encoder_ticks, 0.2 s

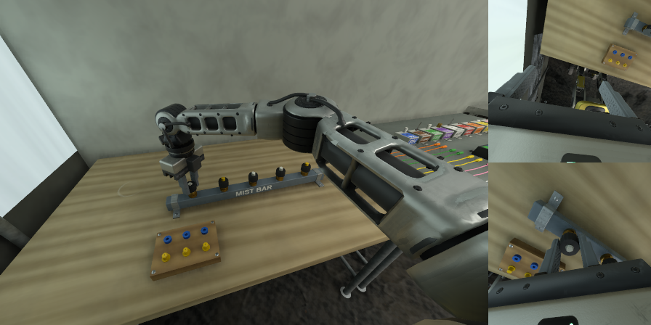R joints 96 6 -100 63 -80 85 -167, 523 -4 77, 0 0 -100, 69 -72 0, 30. L joints -17 137 43 86 135 -105 28, 380 300 373, 0 0 -100, 0 -100 0, 110. Torso joints 376. Base. Head -20 34. Camera 123 -30 417, 77 -28 -57, -34 -94 0
3145,2113,910,2765,1137,3010,143,30,1851,3606,2535,3032,3584,848,2368,110,376,0,0,2048,1819,2440

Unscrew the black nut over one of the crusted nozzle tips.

3146,2113,910,2765,1137,3010,154,40,1851,3606,2535,3031,3584,848,2368,110,376,0,0,2048,1819,2440
